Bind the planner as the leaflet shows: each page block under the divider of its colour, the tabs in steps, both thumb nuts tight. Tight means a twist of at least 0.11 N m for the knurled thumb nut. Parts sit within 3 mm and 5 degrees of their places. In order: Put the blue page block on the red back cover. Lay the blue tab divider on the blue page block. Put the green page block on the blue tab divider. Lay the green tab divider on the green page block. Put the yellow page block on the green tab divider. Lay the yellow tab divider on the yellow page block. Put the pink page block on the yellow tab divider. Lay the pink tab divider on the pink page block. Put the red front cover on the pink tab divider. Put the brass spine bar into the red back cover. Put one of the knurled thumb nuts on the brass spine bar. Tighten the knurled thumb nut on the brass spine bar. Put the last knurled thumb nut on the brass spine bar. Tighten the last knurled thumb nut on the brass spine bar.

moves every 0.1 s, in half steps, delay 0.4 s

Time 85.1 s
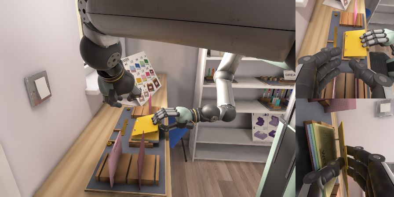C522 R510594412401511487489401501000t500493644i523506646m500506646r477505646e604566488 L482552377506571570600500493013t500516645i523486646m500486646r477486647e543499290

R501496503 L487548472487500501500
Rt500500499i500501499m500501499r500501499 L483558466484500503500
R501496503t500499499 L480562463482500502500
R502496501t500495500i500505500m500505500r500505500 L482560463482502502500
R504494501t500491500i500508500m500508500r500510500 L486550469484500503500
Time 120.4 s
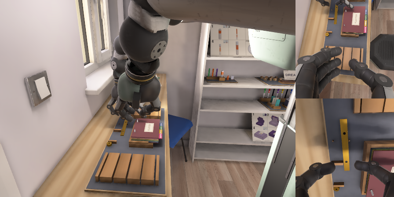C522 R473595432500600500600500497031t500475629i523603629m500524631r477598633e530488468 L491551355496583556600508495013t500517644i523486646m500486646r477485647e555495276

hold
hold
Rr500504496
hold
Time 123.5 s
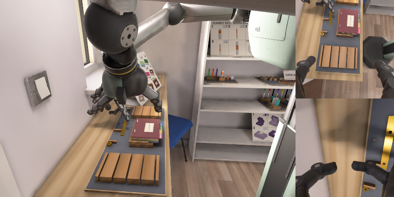C522 R450593433465594501594535498025t500477628i523598633m500520631r477603629e530490470 L490548353504582557600500493113t500568645i523399631m500437647r477401632e552492279

R505508504 Lt500502499i500498498m500495499r500496496
R503502503r500501499 Lt500505499i500498498r500496496
hold
Rr500501499 Lt500500499i500497497
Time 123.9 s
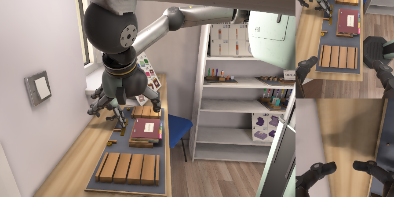C522 R449601433462593501593538498026t500477629i523602630m500521631r477603629e531496469 L490548353504582557600500493089t500558646i523399631m500451648r477401633e552492278

Li500497497
Lt500494500i500498498m500502500
Lt500491500m500506500
R504502506 Lt500488500m500509500
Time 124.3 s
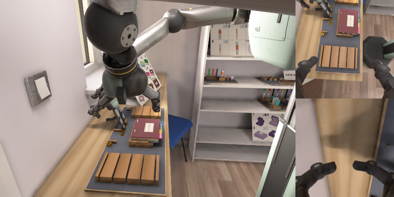C522 R449601433462593501593538498026t500477629i523602629m500521631r477603629e531496468 L490548353504582557600500493103t500561645i523400631m500441647r477402633e552492279

R504504518 Lm500511500
R503504533 Lt500494500m500512500
R500504545 Lt500496500m500512500
R500502545i500499501 Lt500495500m500512500
R501500537r500500499 Lt500493500m500512500
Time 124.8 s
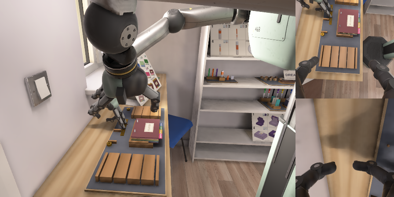C522 R449601433463593501593537498026t500477629i523603629m500521631r477603629e531496469 L490548353504582557600500493088t500552645i523400632m500447647r477402633e552492279

R500494522r500500499 Lt500492500m500512500
R502478511r500500499 Lt500492500m500512500
R503462503i500499501r500501498 Lt500492500m500511500
R502446501 Lt500490500m500505500
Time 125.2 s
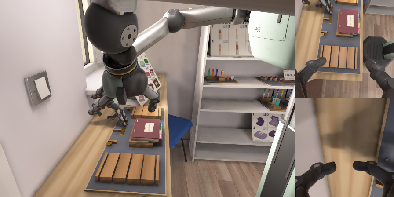C522 R449601442463593501593537498026t500477629i523603628m500521631r477604628e531496475 L490548353504582557600500493069t500548645i523400632m500461647r477402633e552492279

R504442501498504499500 Lt500489500m500504500
R507450503494518498500 Lt500488500
R514464503487536495500r500504496 Lt500496499m500509498r500496496
R521482501477560493500 Lt500499500m500501500
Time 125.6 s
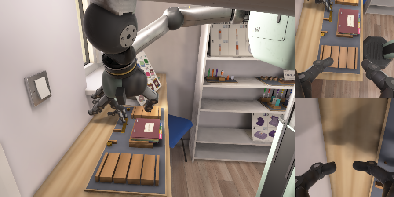C522 R448596443462593501593538498027t500477629i523602629m500521631r477600632e531491479 L490548353504582557600500493047t500539645i523400632m500474647r477402633e552492278

R525496501471580491500 Lt500498500
R528506504470590489500e500528496 Lt500495499m500503499
R524504509468596488500e501524496 Lt500486496i500500499m500518493r500498498
R526504503470594489500 Lt500498500i500497497m500498500r500495496
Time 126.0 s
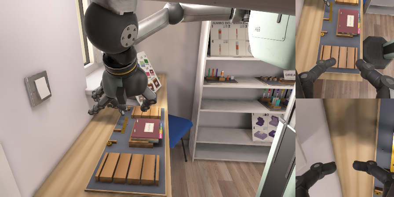C522 R450587443464593501591535477027t500477629i523602629m500521631r477599632e532488482 L490548353504582557600500493032t500529645i523400632m500479646r477402633e552492278

R529504502474592488500 Lt500500501r500496496
R530506499477596487500 Li500498498r500496497
R529504498479594488500 Li500497498r500496496
R528504500481594489500 Lm500498501
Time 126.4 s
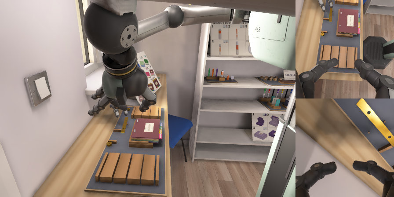C522 R456588443472596501556517419026t500477629i523602629m500521631r477599632e533493483 L490548353504582557600500493018t500523643i523402633m500487643r477403634e552492279

R527504502483596489500 Li500496496
R529504502485596490500e500516489 Li500497497
R531506503487596489500e497504486
R528504500489596489500e496500483
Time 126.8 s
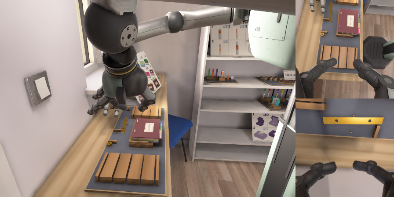C522 R462589443482598501488499401026t500477629i523602629m500521631r477599632e533499482 L490548353504582557600500493030t500525645i523401633m500477646r477399631e552492278

R529504498492594488500e496490483
R528508500493592489500e492484482
R523510502495580490500e496490483
R518516503496558492500e497500484
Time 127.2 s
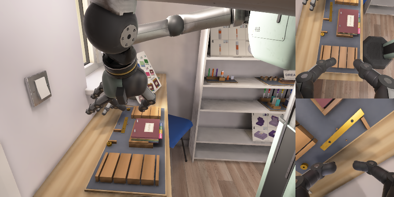C522 R468591443490600501425493435026t500477629i523602629m500521631r477599632e533501481 L490548353504582557600500493031t500525645i523398630m500476647r477397629e552492278

R512516502498532495500
R507508503499512497500
R506502502500504500500
hold
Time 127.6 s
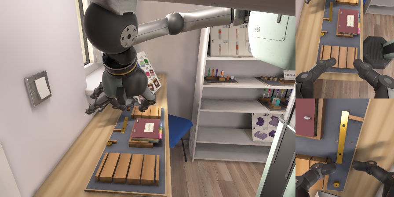C522 R472593442498600501400498493026t500477629i523602629m500521631r477599632e533499479 L490548353504582557600500493031t500525645i523398629m500476647r477397629e552492278

hold
hold
R520496499500498494500e493492485
R541492494500498483500e492484476
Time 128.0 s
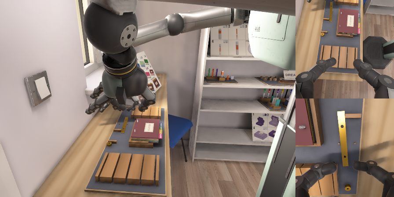C522 R473595442500600500400500503026t500477629i523602629m500521631r477599632e533500479 L490548353504582557600500493031t500525645i523398629m500476647r477397629e552492278

R564488488500498472500e491476467
R584488487499498463500e489476460
R587490485499498461500e490482452
R577500488498498465500e491494450
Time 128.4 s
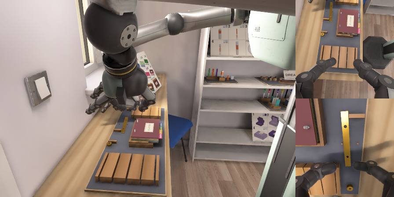C522 R477594442506600500400506502026t500477629i523602629m500521631r477599632e532498478 L490548353504582557600500493031t500525645i523398629m500476647r477397629e552492278

R553520494498498476500e494508453
R528534500500500487500e499518457
R513534500e498520465
R506528502e501516475
